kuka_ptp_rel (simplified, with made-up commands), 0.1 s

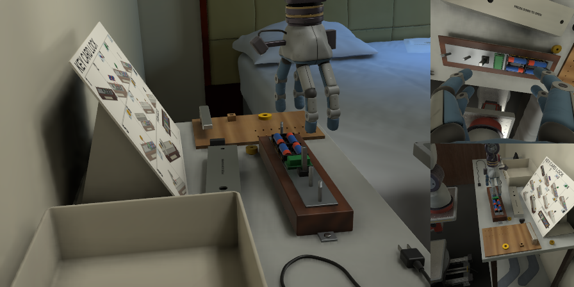R joints 6 4 136 1 41 73, 645 -31 930, -1 1 -100, 18 -98 -2, 107, tips 19 -60 147, 18 63 147, -18 63 147, -18 -63 147. Torso joints 341. Camera 855 799 1205, -6 -93 -36, -99 9 -5

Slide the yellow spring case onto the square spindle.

PTP_REL {A1 2.81, A2 0.89, A3 -0.21, A4 -0.13, A5 -0.81, A6 -5.84}
GRIP(94.1)
SET_thumb({thumb_x 0.0, thumb_y 1.3, thumb_z 0.2})
SET_index({index_x 0.0, index_y -3.4, index_z 0.2})
SET_middle({middle_x 0.0, middle_y -3.4, middle_z 0.2})
SET_ring({ring_x 0.0, ring_y 3.5, ring_z 0.2})
